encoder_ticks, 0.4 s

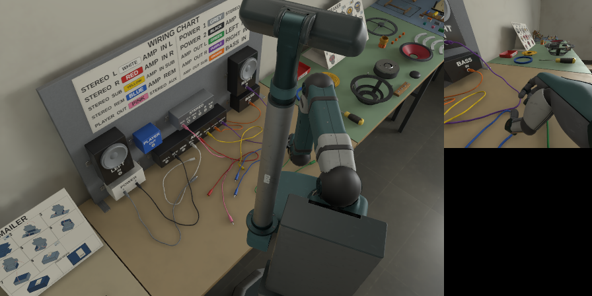R joints -23 74 111 -61 59, 536 238 48, 25 66 -71, 94 -35 0, 18, tips 17 24 106, 17 70 108, 7 43 74. Torso joints 803. Base. Camera -579 94 1326, 60 23 -77, 36 -93 0
1791,2895,3311,1354,2717,18,17,24,106,17,70,108,7,43,74,803,0,0,2048

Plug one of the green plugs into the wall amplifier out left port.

1789,2883,3321,1355,2718,18,17,24,106,16,70,108,7,43,74,803,0,0,2048
